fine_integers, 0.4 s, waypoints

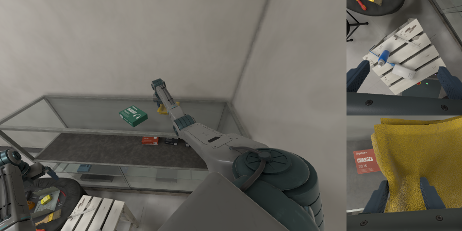R 768 -534 1067, 10 -22 -97, -73 -68 8, 50. L 724 239 991, 0 0 -100, 0 -100 0, 110. Camera 121 -59 1617, 58 -52 -62, -67 -75 0
76782,-53427,106660,27204,-11701,2647,4977,72418,23913,99072,-31395,3,27,11000

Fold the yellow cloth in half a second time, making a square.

76813,-53381,106666,27200,-11693,2639,2377,72421,23911,99053,-31400,1,10,11000
